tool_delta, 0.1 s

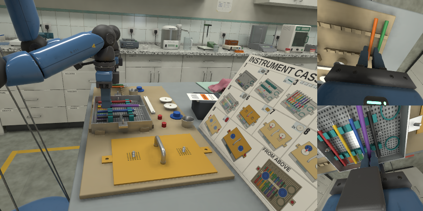R -168 286 693, 0 100 0, 13 0 -99, 9. L -209 298 1024, 0 100 0, -23 0 97, 17. Base. Camera 355, 2 38 93, 100 -6 0

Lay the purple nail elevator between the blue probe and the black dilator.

R490503506500500491491 L500500500 B500500500
